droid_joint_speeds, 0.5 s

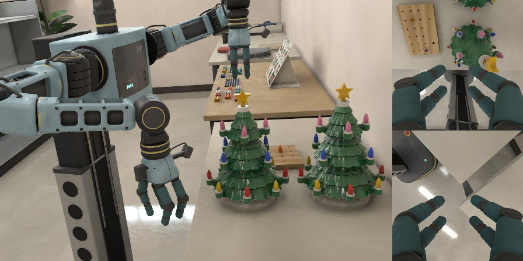R joints 82 94 -93 128 -96 81 -116, 344 -365 963, 0 0 -100, 87 -50 0, 38, tips 18 -27 131, 19 27 131, -19 27 131, -19 -27 131. L joints 103 46 -80 113 -73 104 -8, 405 149 1152, 0 -1 -100, 22 -98 1, 34, tips 19 25 131, 19 -25 131, -19 -25 131, -19 24 131. Torso joints 746. Base. Camera 690 -1040 1406, -33 88 -33, 94 32 -9

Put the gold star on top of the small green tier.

[0.00, 0.00, 0.01, 0.00, 0.01, 0.01, 0.00, 0.66, 0.000, 0.000, 0.000, 0.000, 0.000, 0.000, 0.000, 0.000, 0.000, 0.000, 0.000, 0.000, -0.09, 0.57, -0.12, 0.12, -0.16, -0.08, -0.49, 0.69, 0.000, 0.000, 0.000, 0.000, 0.000, 0.000, 0.000, 0.000, 0.000, 0.000, 0.000, 0.000, -0.003, 0.000, 0.000, 0.000]
